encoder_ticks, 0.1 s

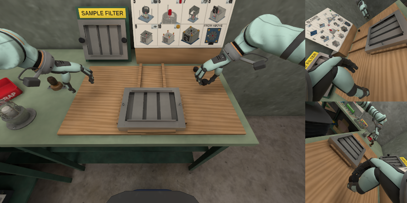R joints 90 71 -72 88 151 -79 -38, 544 -205 86, 1 0 -100, 0 100 0, 18, tips 13 23 104, 18 54 105, 3 54 105. L joints 72 90 -52 113 116 -62 14, 513 258 100, 1 0 -100, -71 70 -1, 56, tips 13 -5 105, 18 -74 105, 3 -74 105. Torso joints 175. Base. Head 0 40. Camera 188 0 423, 61 0 -79, 0 -100 0
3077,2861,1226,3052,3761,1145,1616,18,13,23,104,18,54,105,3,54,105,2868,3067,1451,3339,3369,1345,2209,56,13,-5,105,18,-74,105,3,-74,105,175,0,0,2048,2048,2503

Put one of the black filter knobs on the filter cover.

3105,2824,1211,3102,3717,1198,1679,4,13,33,102,17,49,103,3,49,103,2867,3066,1451,3339,3368,1346,2208,56,13,-5,105,18,-73,105,3,-73,105,176,0,0,2048,2048,2503
